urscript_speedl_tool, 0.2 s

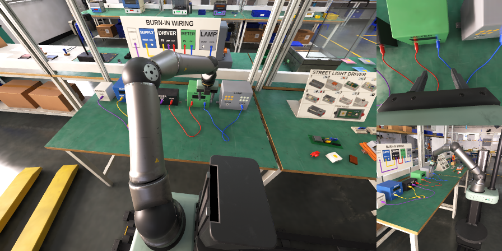R 104 498 669, 2 98 22, 99 0 -11, 59. Base. Head -84 48. Camera 660, 0 74 67, 100 0 0

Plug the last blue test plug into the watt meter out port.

halt
